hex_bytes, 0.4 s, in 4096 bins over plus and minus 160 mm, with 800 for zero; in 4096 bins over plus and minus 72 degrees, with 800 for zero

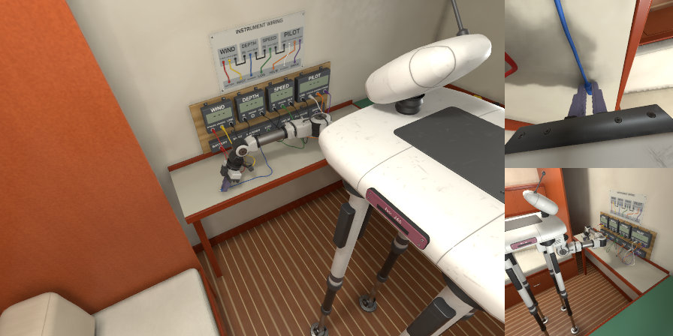R -226 890 828, -45 87 -21, 42 0 -91, 12. Base. Camera 1705, -7 68 73, 99 11 0

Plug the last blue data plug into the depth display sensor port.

7717F96FF800800800FF4800800800
